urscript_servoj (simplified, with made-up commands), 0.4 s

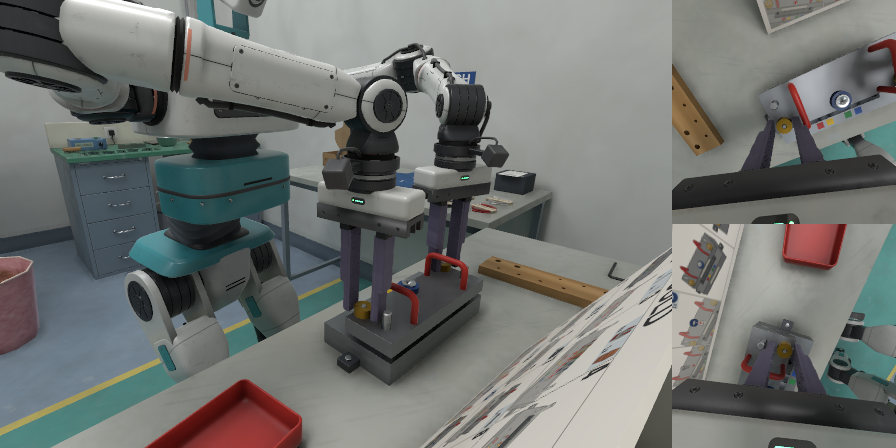R joints 99 33 -106 93 -82 79 -29, 489 -151 82, 0 0 -100, -100 4 0, 33. L joints 102 12 -113 73 108 -74 29, 530 54 82, 0 0 -100, -45 -89 0, 33. Torso joints 315. Base. Camera 699 -528 344, -53 78 -32, 82 57 1
right: servoj([1.7357, 0.5672, -1.8573, 1.6210, -1.4379, 1.3704, -0.5131])
right: rq_move(190)
left: servoj([1.7768, 0.2055, -1.9694, 1.2711, 1.8794, -1.2964, 0.5120])
left: rq_move(189)
set_torso([0.315])
set_base([0.000, 0.000, 0.0000])

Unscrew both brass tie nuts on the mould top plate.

right: servoj([1.7690, 0.5578, -1.9069, 1.6206, -1.4063, 1.3352, 0.3655])
left: servoj([1.7362, 0.2184, -1.9018, 1.2730, 1.8124, -1.3408, -0.3590])
